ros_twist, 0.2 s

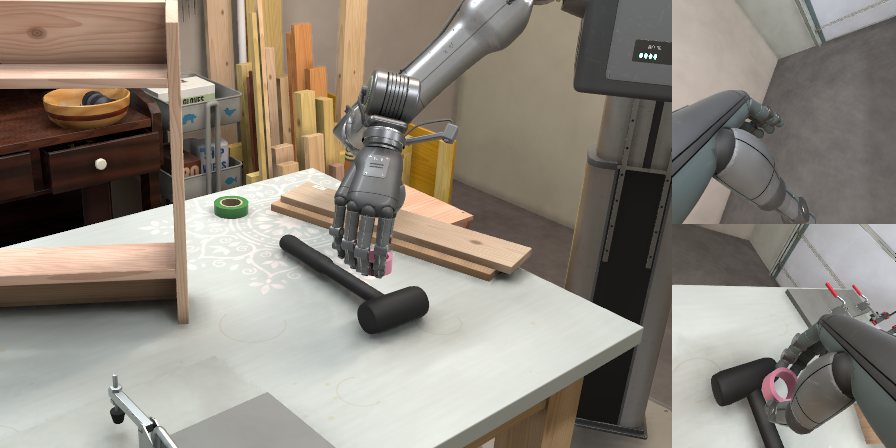R 607 -432 99, 0 0 -100, 100 0 0, 39, tips 18 26 148, 25 83 149, 4 83 149, -15 77 145, -33 79 130. L 688 495 222, 0 0 -100, -100 0 0, 114, tips 18 13 147, 25 -124 148, 5 -124 149, -15 -125 145, -33 -123 122. Camera 1721 -225 675, -88 -22 -42, -26 96 4

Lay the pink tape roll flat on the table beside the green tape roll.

right_twist: {linear: {x: -0.079, y: -0.226, z: 0.002}, angular: {x: 0.00, y: 0.00, z: 0.00}}
right_gripper: {position: 0.024}
right_thumb: {thumb_x: 0.000, thumb_y: 0.000, thumb_z: 0.000}
right_index: {index_x: 0.000, index_y: 0.000, index_z: 0.000}
right_middle: {middle_x: 0.000, middle_y: 0.000, middle_z: 0.000}
right_ring: {ring_x: 0.000, ring_y: 0.000, ring_z: 0.000}
right_little: {little_x: 0.000, little_y: 0.000, little_z: 0.000}
left_twist: {linear: {x: 0.000, y: 0.000, z: 0.000}, angular: {x: 0.00, y: 0.00, z: 0.00}}
left_gripper: {position: 0.114}
left_thumb: {thumb_x: 0.000, thumb_y: 0.000, thumb_z: 0.000}
left_index: {index_x: 0.000, index_y: 0.000, index_z: 0.000}
left_middle: {middle_x: 0.000, middle_y: 0.000, middle_z: 0.000}
left_ring: {ring_x: 0.000, ring_y: 0.000, ring_z: 0.000}
left_little: {little_x: 0.000, little_y: 0.000, little_z: 0.000}
